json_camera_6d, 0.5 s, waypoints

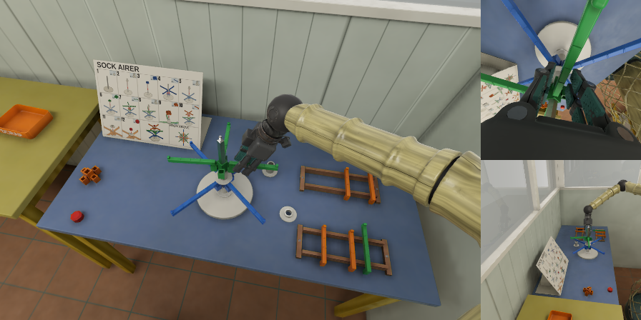R 9 11 761, -41 51 75, -9 80 -59, 30. Camera 1552, 1 -59 -80
{"arm": {"position": [0.009, 0.011, 0.761], "rotation": [0.907, 0.315, 0.281, -0.094, 0.800, -0.592], "gripper": 0.030}}

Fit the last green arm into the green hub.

{"arm": {"position": [0.016, 0.004, 0.750], "rotation": [0.906, 0.316, 0.282, -0.095, 0.802, -0.590], "gripper": 0.030}}
